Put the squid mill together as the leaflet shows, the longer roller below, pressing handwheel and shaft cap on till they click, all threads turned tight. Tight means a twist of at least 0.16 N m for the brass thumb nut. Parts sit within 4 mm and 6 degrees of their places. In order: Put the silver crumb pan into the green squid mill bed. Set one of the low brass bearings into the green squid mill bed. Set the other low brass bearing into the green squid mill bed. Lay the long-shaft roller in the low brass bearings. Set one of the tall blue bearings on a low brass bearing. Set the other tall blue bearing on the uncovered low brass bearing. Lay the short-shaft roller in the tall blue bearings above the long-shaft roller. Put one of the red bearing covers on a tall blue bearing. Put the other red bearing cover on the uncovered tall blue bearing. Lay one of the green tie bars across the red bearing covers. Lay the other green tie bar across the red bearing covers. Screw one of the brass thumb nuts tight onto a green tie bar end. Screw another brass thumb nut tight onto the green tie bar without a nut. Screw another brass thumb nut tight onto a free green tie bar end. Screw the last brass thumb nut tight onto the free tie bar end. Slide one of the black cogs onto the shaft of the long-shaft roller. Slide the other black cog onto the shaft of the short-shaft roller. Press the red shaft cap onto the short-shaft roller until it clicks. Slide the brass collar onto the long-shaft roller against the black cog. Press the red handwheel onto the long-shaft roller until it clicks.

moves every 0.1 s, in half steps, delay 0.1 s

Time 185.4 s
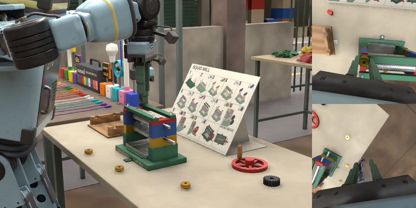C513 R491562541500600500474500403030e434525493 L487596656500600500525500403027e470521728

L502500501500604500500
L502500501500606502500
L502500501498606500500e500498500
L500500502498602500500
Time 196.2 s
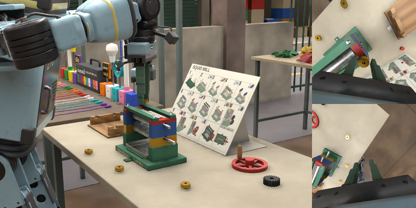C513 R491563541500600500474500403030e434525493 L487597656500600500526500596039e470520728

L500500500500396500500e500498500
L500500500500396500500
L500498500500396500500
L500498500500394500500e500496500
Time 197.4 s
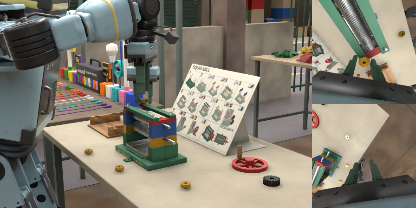C513 R491563541500600500474500403030e434525493 L487597656499600499403499525032e470520728

L500500500
L500500500500518500500
L500500500500558500500e500496498
L500500500500590500500
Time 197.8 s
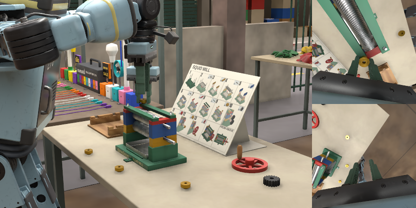C513 R491563541500600500474500403030e434526493 L487597656499600500404499529027e470520728

L500500500498602500500
L500500500498604500500e500500502
L498500500498604500500
L498500500498606500500
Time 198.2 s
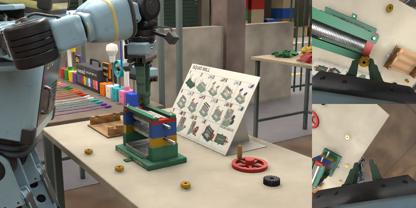C513 R491563541500600500474500403030e434525493 L487597656499600500447500585027e470520728

L498500500498606500500e498498500
L498500500498604500500
L499500502498604500500
L499500502498606500500e499502502
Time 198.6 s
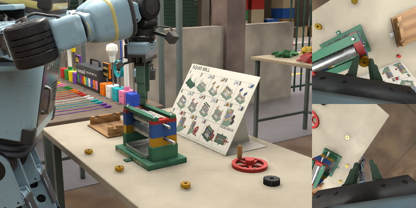C513 R491563541500600500474500403030e434525493 L487597656500600500523500597027e470520728

L499500502499606502500
L499500502499604502500
L499500502499604502500e499500502
L499500502499604502500
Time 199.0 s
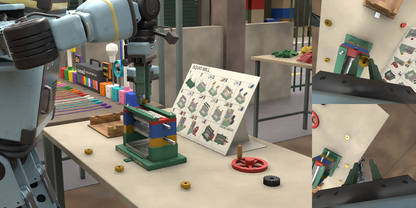C513 R491563541500600500474500403030e434525493 L487597656500600500585500552027e470521728

L499500504499604502500
L499500504499604502500e501500504
L501500504499606502500
L501500504500606502500
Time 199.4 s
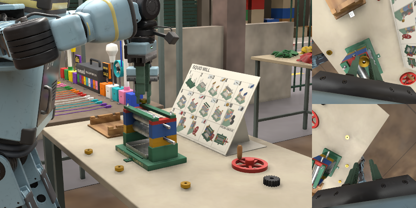C513 R491563541500600500474500403030e434525493 L487597656500600499597500477027e470521728

L501500504500604502500e498498500
L501500504500604502500
L501500504500604500500
L503500503500604500500e500498500
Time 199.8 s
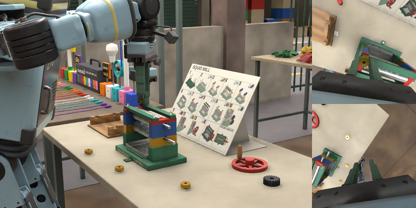C513 R491562541500600500474500403030e434525493 L486597656500600499552500415027e470521728

L503500503500604502500
L502500501500604500500
L502500501500604500500e500498500
L502500501500606500500
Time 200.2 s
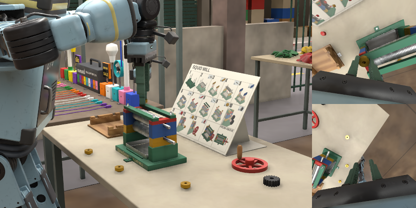C513 R491563541500600500474500403030e434525493 L486597656500600500477500403027e470521728

L502500501498606500500
L502500501498588500500e500500500
L502500500500548500500
hold
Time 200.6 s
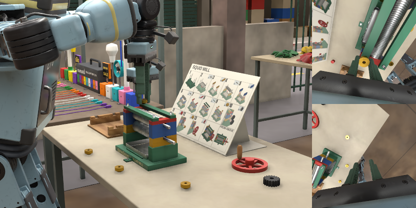C513 R491563541500600500474500403030e434525493 L487597656500600500417500444027e470521728

hold
L502500500500500500512
hold
hold
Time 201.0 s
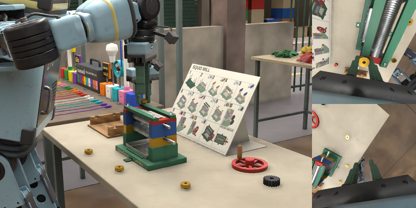C513 R491563541500600500474500403030e434526493 L487597656500600500414500450027e470521728

hold
L498502500500496502500
L498500500500464500500
L500500500500422500500
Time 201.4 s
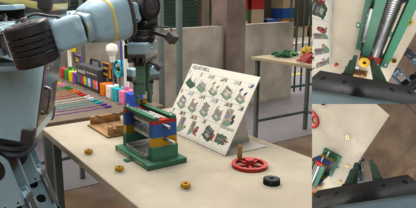C513 R491563541500600500474500403030e434526493 L487597656499600500414499449039e470521728

L500500500500400500500e500498500
L500500500500396500500
L500500500502396500500
L500500500502396500500e500498498
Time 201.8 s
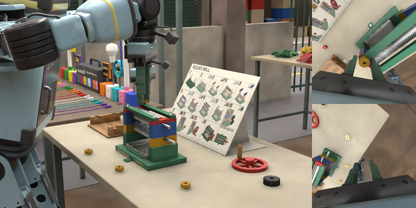C513 R491563541500600500474500403030e434526493 L487597656499600499464499407039e470521728

L500500500500396500500
L500500500500396500500
L500502500500394500500e502498500
L500500500502394500500
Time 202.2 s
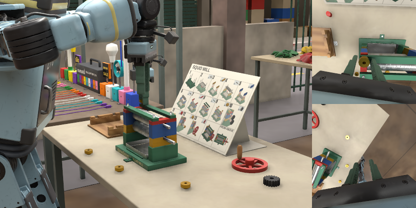C513 R491563541500600500474500403030e434525493 L487597656499600499540500408039e470521728

L500500500502396500500
L500498500500396500500e498498500
L500500500500396500500
L500500500502396500500
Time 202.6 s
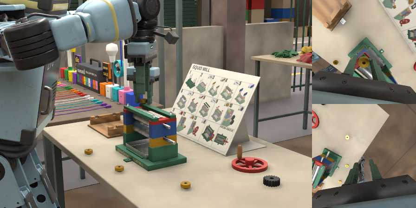C513 R491563541500600500474500403030e434526493 L487597656499600499593501464039e470521728

L500502500500396500500e500498498
L500500500500394500500
L500498500500394500500
L500500500500396500500e502500500
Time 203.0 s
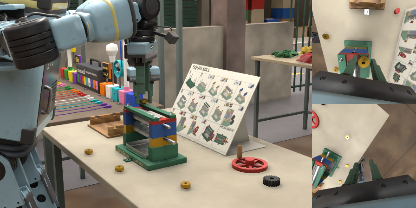C513 R491563541500600500474500403030e434525493 L487597656499600499591501540039e470520728

L500500500500396500500
L500500500502396500500
L500498500502396500500e500496498
L500500500500396500500
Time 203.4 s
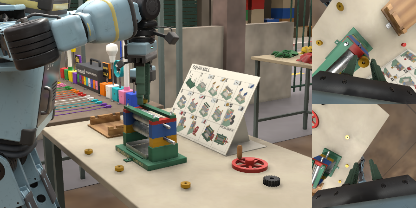C513 R491563541500600500474500403030e434526493 L487597656500600500536501593039e470521728

L500500500500394500500
L500502500500398500500e500498500
L500500500500430500500
L500500500500472500500
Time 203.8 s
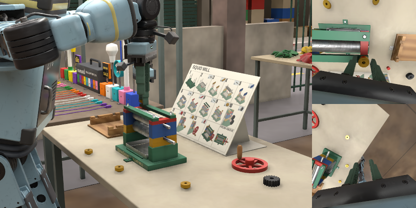C513 R491563541500600500474500403030e434525493 L487597656499600500460500592039e470520728

L500500500
L500500500500500500461
hold
hold
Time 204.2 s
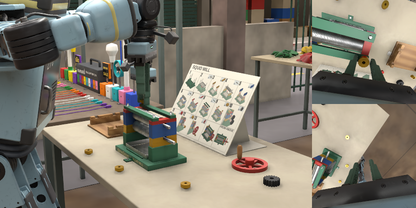C513 R491563541500600500474500403030e434525493 L487597656499600499449500586029e470520728

hold
L500500502500504500500
L500500502500536500500
L500500502500578500500
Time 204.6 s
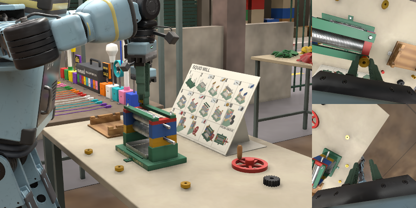C513 R491563541500600500474500403030e434525493 L487597656499600499453500588027e470520728

L500500502500602500500e500498500
L500500502500606500500
L500500502498608500500
L499500502498608500500e500498500
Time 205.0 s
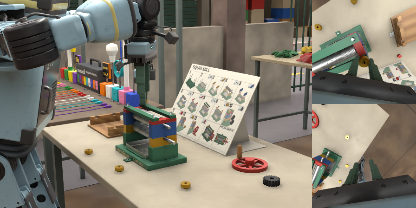C513 R491563541500600500474500403030e434525493 L487597656499600500525501597027e470521728

L499500502498606500500
L499500502498606500500
L500500502499608502500e498500500
L500500502499608502500
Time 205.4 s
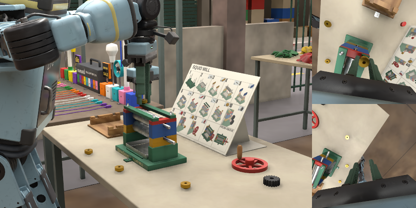C513 R491563541500600500474500403030e434526493 L487597656500600500587501550027e470521728

L500500502498608500500
L500500502499606502500e500500502
L500500502499606502500
L500500502498608500500
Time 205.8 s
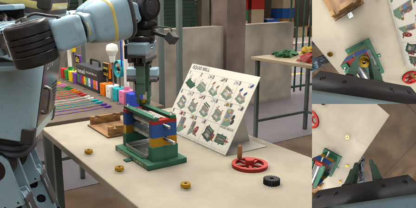C513 R491563541500600500474500403030e434525493 L487597656499600499596500472027e470521728

L500500502500608500500e500498500
L500500502500606502500
L500500502499606502500
L500500502498606500500e498498500
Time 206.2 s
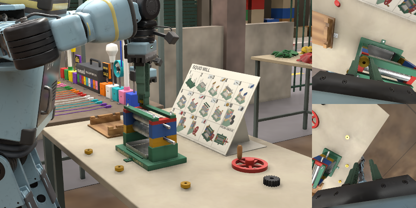C513 R491563541500600500474500403030e434525493 L487597656499600500547500412027e470521728

L500500502500584500500
L500500502500558500500
L500500502500544500500
L500500502500542500500
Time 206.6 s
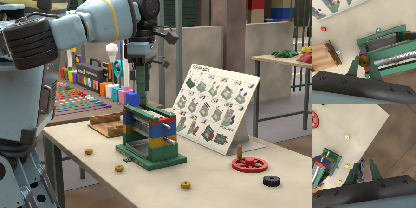C513 R491563541500600500474500403030e434525493 L487597656499600500493500400027e470521728

L500500502500534500500
L500500500500500500500
hold
hold
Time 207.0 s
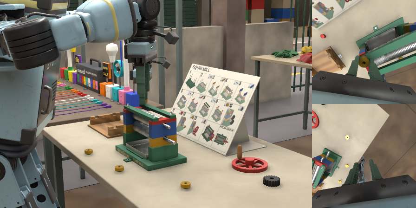C513 R491563541500600500474500403030e434525493 L487597656499600499482499402027e470521728

hold
hold
L500500500500498500511
hold
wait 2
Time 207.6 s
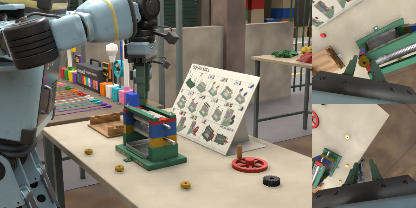C513 R491563541500600500474500403030e434525493 L487597656499600499483499402038e470522728

hold
L500490500
L500472500
L496456499500492500500
L491446498500480500500
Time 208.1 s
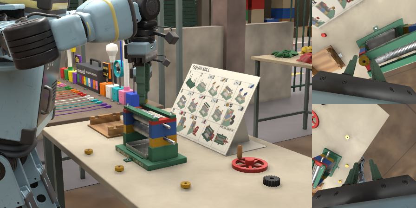C513 R491563541500600500474500403030e434525493 L487595656499600500483499401038e470520729

L482448494500470500500e496464499
L468456487502464501512
L457472484502462501500
L450484479502462500500
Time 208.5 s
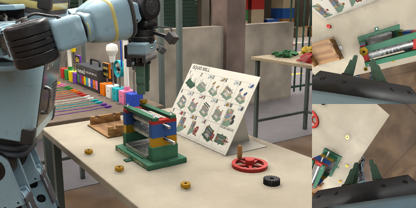C513 R491563541500600500474500403030e434526493 L483584655499600500503500400042e469513728

L445498478500462500500
L445508478500462500500
L448520480500462500500
L450528479500462500500
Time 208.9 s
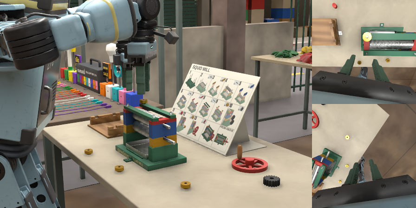C513 R491563541500600500474500403030e434525493 L471583650499600500532501405050e470511725

L451536483500462500500e511508470
L451542485502462500500
L453544487502460500500
L456548488500460500500
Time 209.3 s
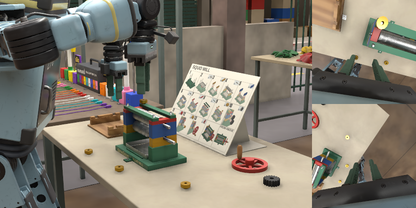C513 R491563541500600500474500403030e434525493 L460590646500600501557501418050e473513719

L458552488500462500500
L458554490500462500500
L459556492500462498500
L461558493500462498500
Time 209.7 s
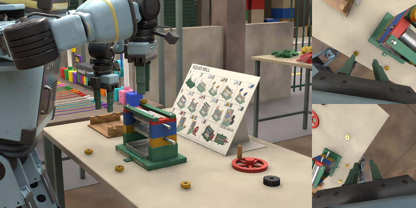C513 R491563541500600500474500403030e434525493 L451601644499600501578501438050e476521712

L463560493500462500500
L464560495500462500500
L466562496500462498500
L468562496500462498500
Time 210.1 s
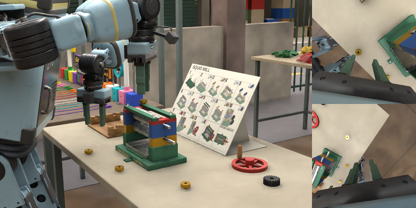C513 R491563541500600500474500403030e434525493 L442614642499600501593501463050e477534706

L474552496500468498500
L483536496500478498500
L491520498
L496506501498496500500
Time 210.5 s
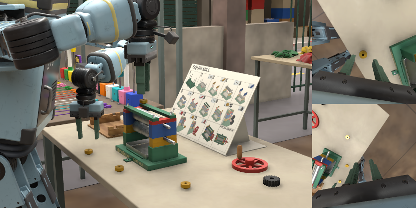C513 R491563541500600500474500403030e434525493 L437625641500600500599500485050e476546703

L500500500
L500500500500500500500
hold
L501508498
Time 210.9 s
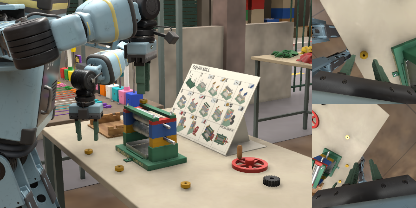C513 R491563541500600500474500403030e434525493 L436626641500600500599500487050e475547703

L501520496
L501534496e496516491
L500544498e496522491
L501544498e494524493
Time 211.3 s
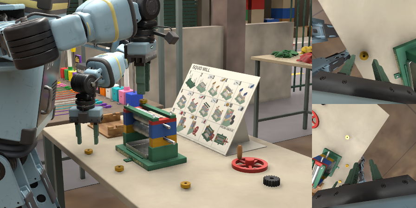C513 R491563541500600500474500403030e434525493 L436630640500600500599500487050e475549702

L500538500
L500522500
L498510500
hold
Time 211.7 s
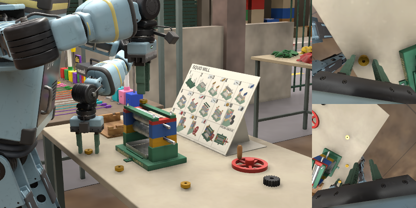C513 R491563541500600500474500403030e434525493 L436638640500600500599500487050e474554701

L502500500500500500460
L500500500500500500460
L500500500500500500460
L500500500500500500467
